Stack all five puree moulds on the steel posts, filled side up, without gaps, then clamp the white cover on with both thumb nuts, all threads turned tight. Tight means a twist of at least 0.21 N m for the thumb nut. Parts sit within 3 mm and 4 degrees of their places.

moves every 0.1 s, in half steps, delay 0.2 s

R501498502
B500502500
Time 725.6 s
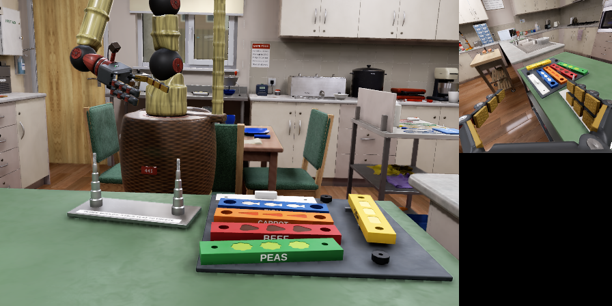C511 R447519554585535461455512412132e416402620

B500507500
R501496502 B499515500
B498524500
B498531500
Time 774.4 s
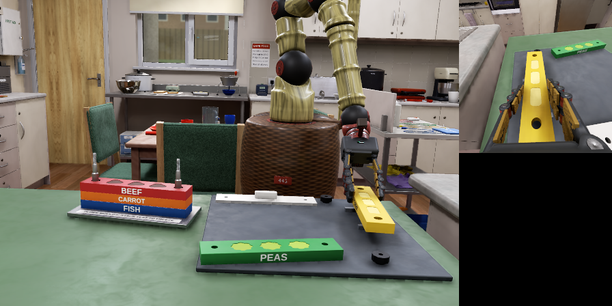C511 R585569494488555418401500514055e574439597

R379442500498544501500
R373450502498548501500
R371452502498548501500
R370452505499548502500
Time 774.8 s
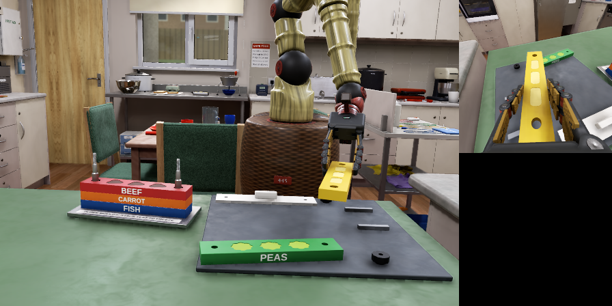C511 R563553493467555423408501540055e568426601

R370452505499548502500
R370454505499548502500
R370466505499548502500
R366478506499548502500
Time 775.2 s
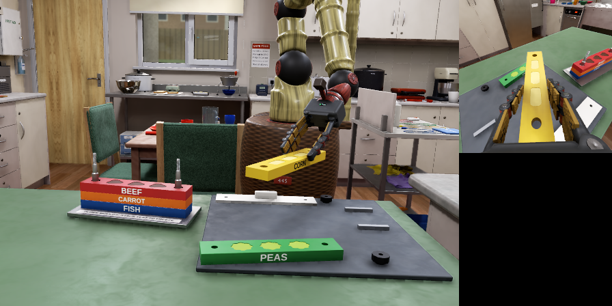C511 R541545493447555436423500564055e566422598

R366488506499550502500
R366492506498550501500
R366494506498550501500
R364492506499548502500
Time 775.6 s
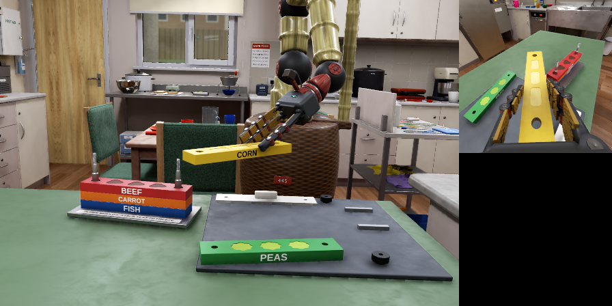C511 R515541492429555457448500585055e561422589

R366492506501548502500
R366492506499548502500
R370494505499548502500
R375494507499546502500
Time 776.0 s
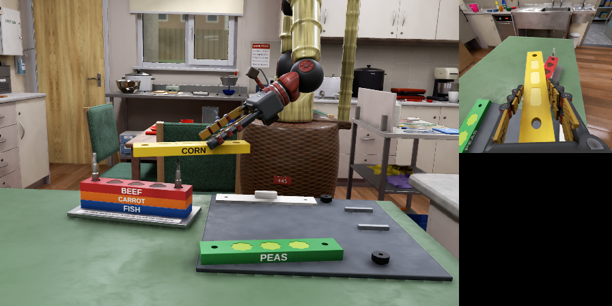C511 R485541492418555487484500599055e550428573

R395496506501538502500
R419496507499530502500
R452498506499518502500
R476498505499508502500
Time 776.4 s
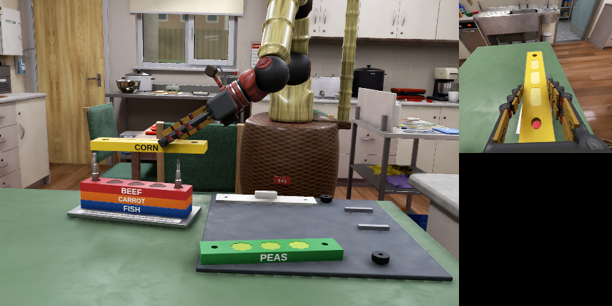C511 R464540492417555509511500599055e542434564

R492498502
hold
Re495496474
Re495496474
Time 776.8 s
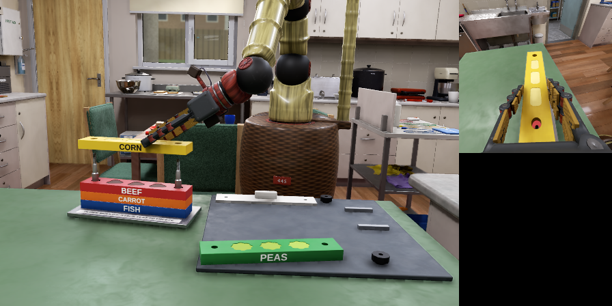C511 R457541492418555516519500598055e538437561

Re496498478
hold
R501496504501500502500
hold
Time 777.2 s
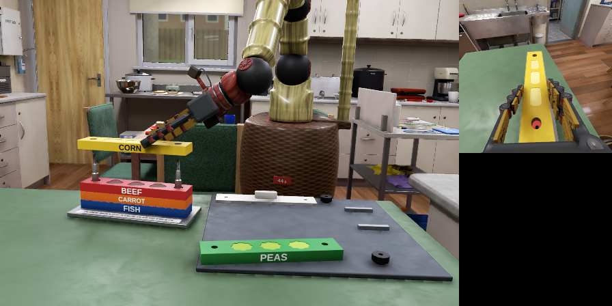C511 R457541492418555516519500598055e537436560

R501496502
R500506500
R502524501
R503542503501500502500
